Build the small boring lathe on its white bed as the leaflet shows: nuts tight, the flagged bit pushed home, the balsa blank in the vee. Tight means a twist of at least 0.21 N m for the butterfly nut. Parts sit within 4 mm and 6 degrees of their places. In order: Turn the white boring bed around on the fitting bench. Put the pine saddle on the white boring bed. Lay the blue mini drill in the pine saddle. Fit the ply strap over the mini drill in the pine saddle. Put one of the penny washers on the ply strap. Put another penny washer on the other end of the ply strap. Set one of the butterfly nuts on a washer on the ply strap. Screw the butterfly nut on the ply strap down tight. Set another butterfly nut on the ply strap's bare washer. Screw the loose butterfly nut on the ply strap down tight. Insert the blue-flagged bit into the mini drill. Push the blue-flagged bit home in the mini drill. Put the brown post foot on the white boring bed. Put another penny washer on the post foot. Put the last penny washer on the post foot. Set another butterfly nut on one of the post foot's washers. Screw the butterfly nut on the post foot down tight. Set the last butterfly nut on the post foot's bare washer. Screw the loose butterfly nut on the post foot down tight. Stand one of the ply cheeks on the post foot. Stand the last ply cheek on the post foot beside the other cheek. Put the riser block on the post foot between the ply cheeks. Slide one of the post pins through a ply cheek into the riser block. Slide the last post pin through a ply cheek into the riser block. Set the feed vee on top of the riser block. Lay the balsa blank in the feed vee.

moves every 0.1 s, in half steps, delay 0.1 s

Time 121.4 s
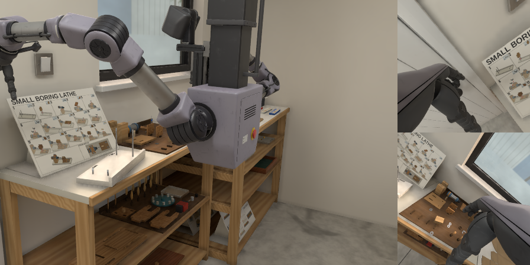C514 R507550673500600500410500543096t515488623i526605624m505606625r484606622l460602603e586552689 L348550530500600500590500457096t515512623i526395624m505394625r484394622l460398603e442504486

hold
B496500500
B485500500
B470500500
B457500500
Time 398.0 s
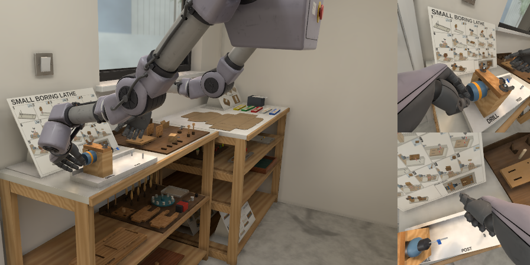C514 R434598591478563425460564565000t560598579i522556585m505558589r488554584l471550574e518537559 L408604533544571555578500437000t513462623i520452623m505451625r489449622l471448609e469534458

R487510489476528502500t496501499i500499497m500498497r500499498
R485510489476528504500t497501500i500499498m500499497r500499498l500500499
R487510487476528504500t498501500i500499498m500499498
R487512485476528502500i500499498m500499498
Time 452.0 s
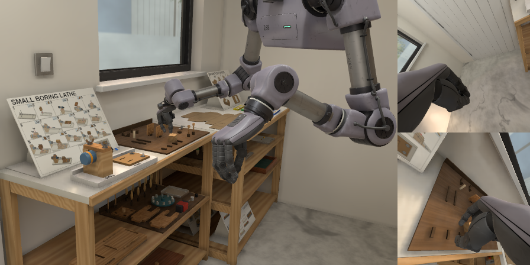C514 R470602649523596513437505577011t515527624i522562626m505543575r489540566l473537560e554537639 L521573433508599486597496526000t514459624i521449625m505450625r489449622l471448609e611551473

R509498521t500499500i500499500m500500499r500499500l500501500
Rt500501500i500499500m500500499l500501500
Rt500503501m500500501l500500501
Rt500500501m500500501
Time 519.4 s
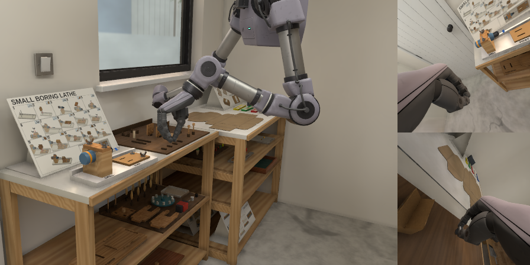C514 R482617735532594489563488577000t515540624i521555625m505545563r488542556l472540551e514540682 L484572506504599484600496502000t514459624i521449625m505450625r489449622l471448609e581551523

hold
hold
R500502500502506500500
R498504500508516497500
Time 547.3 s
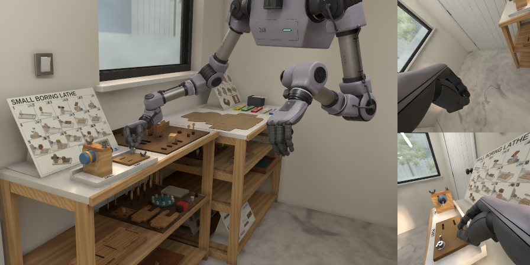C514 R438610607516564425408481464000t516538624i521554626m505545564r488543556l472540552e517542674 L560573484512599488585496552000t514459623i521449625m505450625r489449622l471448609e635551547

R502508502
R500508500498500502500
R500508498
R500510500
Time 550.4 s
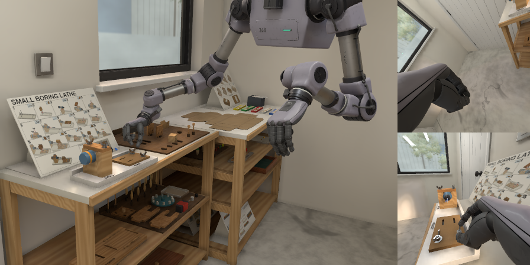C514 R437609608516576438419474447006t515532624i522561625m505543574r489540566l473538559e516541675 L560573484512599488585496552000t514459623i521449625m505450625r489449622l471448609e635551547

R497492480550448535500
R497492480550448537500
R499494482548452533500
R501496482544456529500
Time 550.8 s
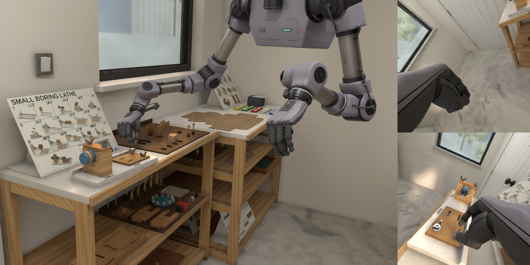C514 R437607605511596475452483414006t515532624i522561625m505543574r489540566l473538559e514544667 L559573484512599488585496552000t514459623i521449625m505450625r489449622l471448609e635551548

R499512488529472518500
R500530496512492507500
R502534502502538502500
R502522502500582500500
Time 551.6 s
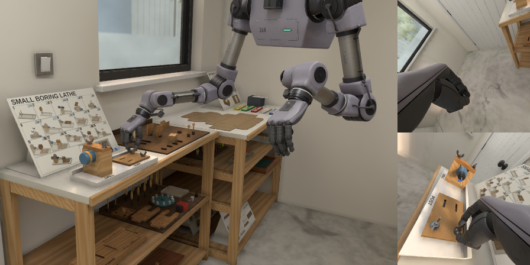C514 R436613604499600498419498442006t515531624i522562625m505543574r489540566l473538559e529552651 L560572484512599488585496552000t514459623i521449625m505450625r489449622l471448609e635551548

R502500500502610502500
R502500500502610502500
R502500498502614502500
R502500500502612502500
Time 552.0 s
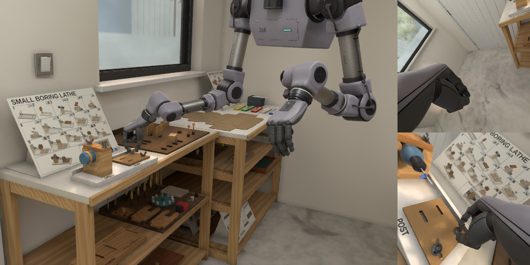C514 R437613604498600499402499518006t515531624i522561625m505543574r489540566l473538559e535554635 L560572484512599488585496552000t514459623i521449625m505450625r489449622l471448609e635551548

R502500498502610502500
R502500498502600500500
R500494500502528500500t501501500i500500501
R498486502502442498500
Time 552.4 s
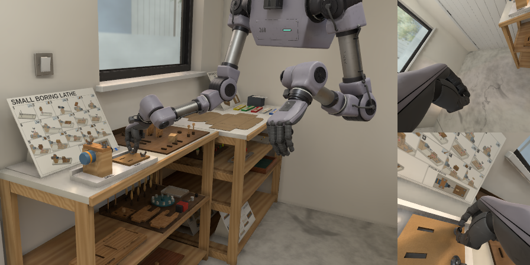C514 R438613604498600501442498581006t514531624i522561625m505543574r489540566l473538559e525550619 L560572484512599488585496552000t514459623i521449625m505450625r489449622l471448609e635551548

R503484508502392498500
R498482504500382500500
R496484502498378500500i500500499
R496488502498378500500
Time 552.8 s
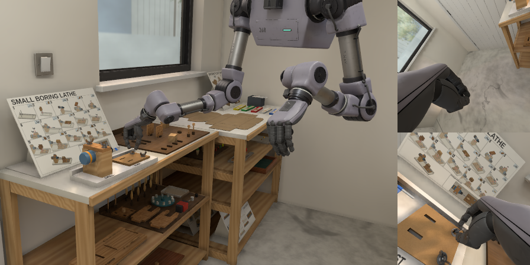C514 R437610604498600501406498535006t515532625i522561626m505543574r489540566l473538559e535554631 L560572484512599488585496552000t514459623i521449625m505450625r489449622l471448609e635551547

R496492502496378500500
R496496500496378500500
R496498498496380500500
R496498496496378500500
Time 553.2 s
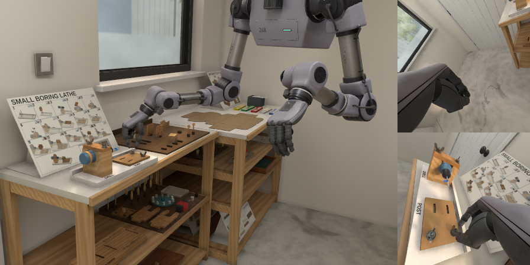C514 R437609604498600500413499451005t515532625i522561625m505543574r489540566l473538559e532553650 L560573484512599489585496552000t514459623i521449625m505450625r489449622l471448609e635551547

R496496496496380498500
R496496496498380498500
R496494494498380498500
R498496494496378496500
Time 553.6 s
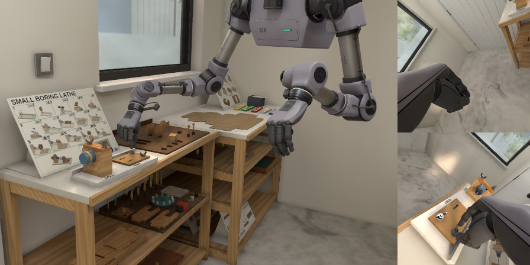C514 R436609604499600499481499402005t515532625i522561625m505543574r489540566l473538559e513546656 L560573484512599488585496552000t514459623i521449625m505450625r489449622l471448609e635551547

R498496496498384496500
R500496496498392496500
R504504494500420496500
R504516494500460498500
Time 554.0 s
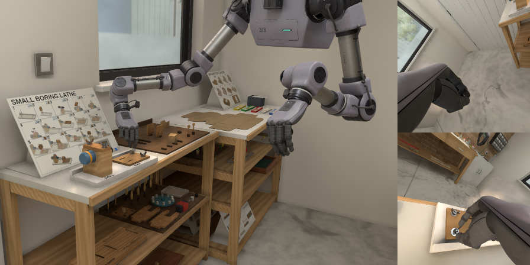C514 R436609604501600498560498420005t515532625i522561625m505543574r489540566l473538559e492536638 L560573484512599488585496552000t514459623i521449625m505450625r489449622l471448609e635551548

R504520500
hold
hold
R500500500
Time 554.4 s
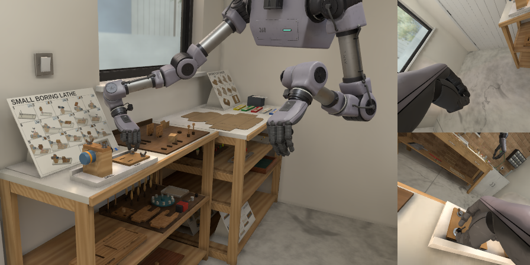C514 R436612603502600498573498432005t515532625i522561625m505543574r489540566l473538559e486529629 L560573484512599488585496552000t514459623i521449625m505450625r489449622l471448609e635551548

hold
hold
R498504502500534500500
R498508502500568500500
R502510506500588498500
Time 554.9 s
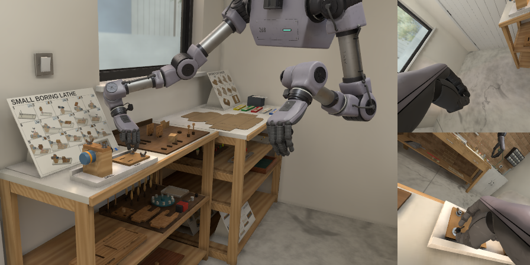C514 R436612602501600499567498425006t515532625i522561625m505543574r489540566l473538559e488532632 L559572484512599488585496552000t514459623i521449625m505450625r489449622l471448609e635551547

R500504502498604500500
R502502502498616502500
R504502504498622502500
R502500502498622502500
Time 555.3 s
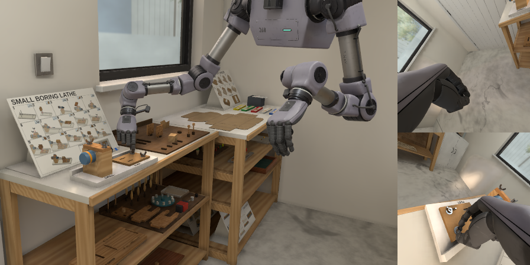C514 R436613604501600499501499400006t515532625i522562625m505543574r489540566l473538559e506544651 L560573484512599489585496552000t514459623i521449625m505450625r489449622l471448609e635551547

R502500502498620502500
R502500502498618502500
R502500500500614504500
R500500500502610504500
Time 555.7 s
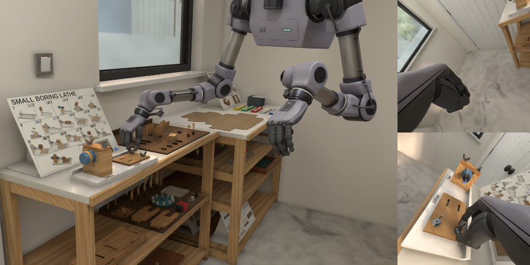C514 R437613604500600498425499434006t515532625i522562625m505543574r489540566l473538559e527552653 L560573484512599488585496552000t514459623i521449625m505450625r489449622l471448609e635551547

R502500500502614504500
R502500500502614502500i500500501
R502500500502618502500
R502500498502620502500
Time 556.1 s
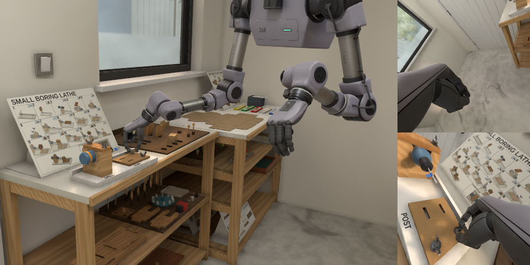C514 R437613604499600499400499508006t515532625i522561626m505543574r489540566l473538559e536554637 L560572484512599488585496552000t514459623i521449625m505450625r489449622l471448609e635551548

R502500498504620502500
R502498498504616500500
R500492500502546500500
R498486502502452500500i500500499
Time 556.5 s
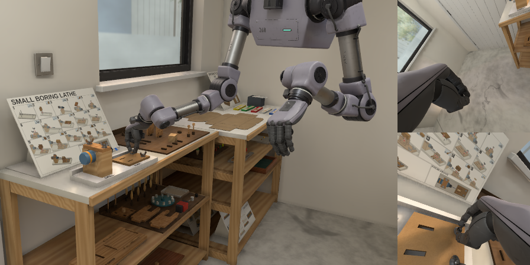C514 R438613604498600501440498580006t515531625i522561626m505543574r489540566l473538559e525550620 L560572484512599488585496552000t514459623i521449625m505450625r489449622l471448609e635551548

R502484506502394500500
R498482504500380500500
R496484502500378500500
R496486502498378500500
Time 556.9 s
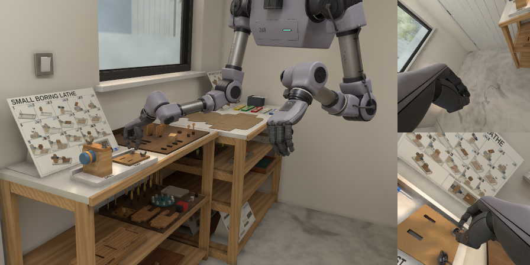C514 R437610604498600501407498537006t515532625i522561625m505543574r489540566l473538559e534554630 L560572484512599488585496552000t514459623i521449625m505450625r489449622l471448609e635551547

R496492500498378500500
R494494498498378500500
R496498498496378500500
R496496496496378500500
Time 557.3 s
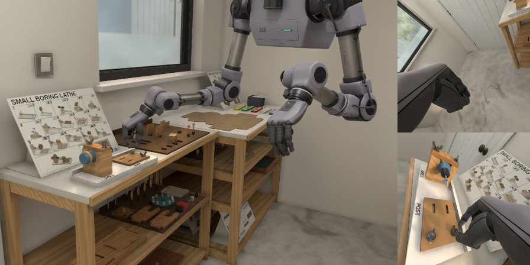C514 R437609604499600500412499453006t515532625i522561625m505543574r489540566l473538559e532553649 L560573484512599489585496552000t514459623i521449625m505450625r489449622l471448609e635551547

R496496496496376500500
R496496496496378498500
R498496496498380496500
R498496494498380498500
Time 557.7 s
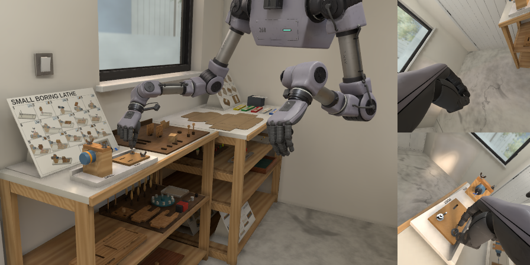C514 R436609604499600499480499402006t515532625i522561625m505543574r489540566l473538559e513546657 L560573484512599488585496552000t514459623i521449625m505450625r489449622l471448609e635551547

R500496494498384498500
R500496494498390496500
R502502494500416496500
R502514494500456498500
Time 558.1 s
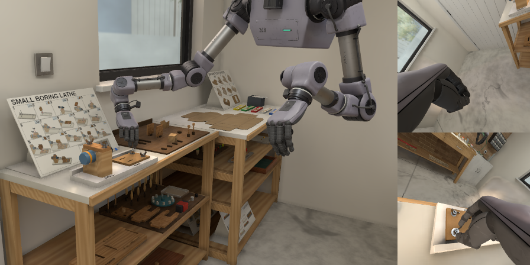C514 R436609603501600498558498419006t515532625i522561625m505543574r489540566l473538559e492536638 L560573484512599488585496552000t514459623i521449625m505450625r489449622l471448609e635551548

R502524502502504498500
R500520502502548498500
R500512504500574500500
R502508504500590500500
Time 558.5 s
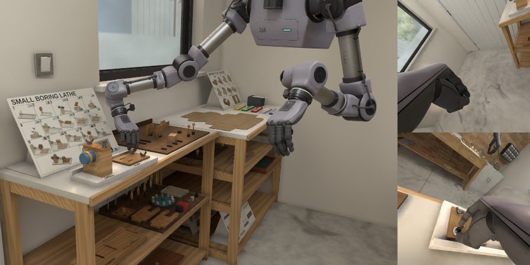C514 R436612603502600499561498421006t515532625i522561625m505543574r489540566l473538559e489533634 L559572484512599488585496552000t514459623i521449625m505450625r489449622l471448609e635551547

R500502502500606500500
R502500502498616502500
R504500502498622502500
R502500502498622502500
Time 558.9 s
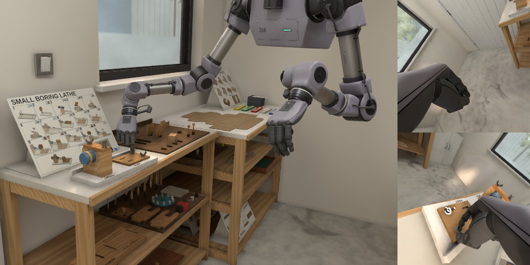C514 R436613604501600499493499400006t515532625i522562625m505543574r489540566l473538559e508545653 L560573484512599489585496552000t514459623i521449625m505450625r489449622l471448609e635551547

R502498500498620504500i500499500
R502498500498614504500
R500498500500610504500
R500498500500612502500
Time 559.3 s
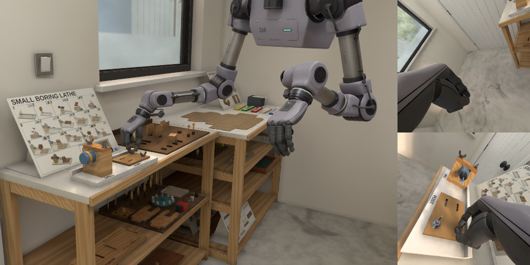C514 R437613604500600498420499440006t515532625i522562626m505543574r489540566l473538559e529552652 L560573484512599488585496552000t514459623i521449625m505450625r489449622l471448609e635551547

R502500500502616502500
R502500500502618502500
R502498498504620502500
R502498498504622502500
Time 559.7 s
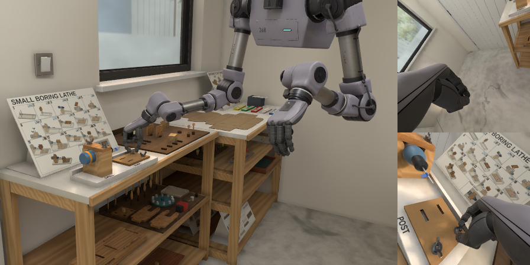C514 R437613604499600499400499506006t515532625i522561625m505543574r489540566l473538559e535554635 L560572484512599488585496552000t514459623i521449625m505450625r489449622l471448609e635551548

R502498498504624502500
R502496498502594502500i500500501
R500488500502504500500
R498484502502424498500
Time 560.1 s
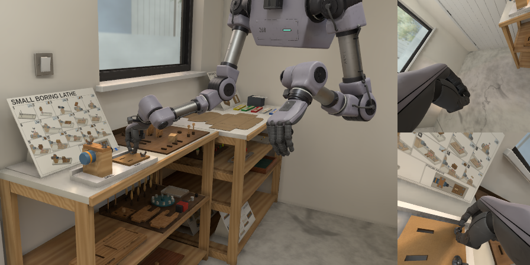C514 R438613604498600501443498582006t514531625i522561626m505543574r489540566l473538559e525550619 L559572484512599488585496552000t514459623i521449625m505450625r489449622l471448609e635551548

R498482506502388500500
R496482504500378500500i500500499
R496484502498380500500
R496488502498378502500
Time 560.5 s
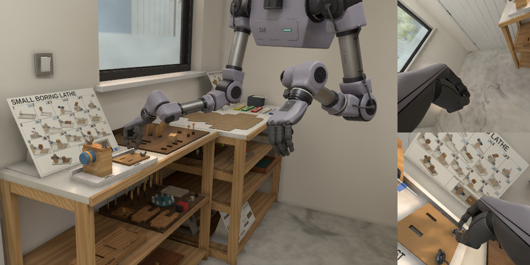C514 R437610604498600501404498529005t515532625i522561626m505543574r489540566l473538559e535554632 L560573484512599488585496552000t514459623i521449625m505450625r489449622l471448609e635551547

R496494500498378502500
R496496498498378500500
R496496496496380498500
R496496496496378498500
